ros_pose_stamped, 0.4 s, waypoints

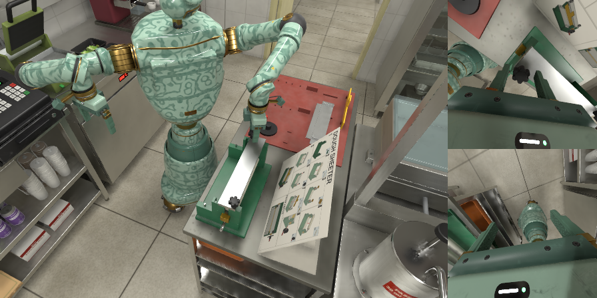R 359 -358 1140, 0 0 -100, -77 -64 0, 110. L 505 160 1063, 0 0 -100, 97 -25 0, 52. Base. Camera 1132 -193 1780, -62 23 -75, 33 94 1
right_pose: {position: {x: 0.3593, y: -0.3579, z: 1.1401}, orientation: {x: 0.906, y: -0.422, z: 0.001, w: 0.001}}
right_gripper: {position: 0.1100}
left_pose: {position: {x: 0.5050, y: 0.1600, z: 1.0633}, orientation: {x: 0.791, y: 0.612, z: 0.000, w: 0.001}}
left_gripper: {position: 0.0516}
base: {forward: 0.0000, left: 0.0000, turn_left: 0.000}

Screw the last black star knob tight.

right_pose: {position: {x: 0.3591, y: -0.3579, z: 1.1401}, orientation: {x: 0.906, y: -0.422, z: 0.001, w: 0.001}}
left_pose: {position: {x: 0.5047, y: 0.1605, z: 1.0639}, orientation: {x: 0.776, y: 0.630, z: -0.001, w: -0.001}}
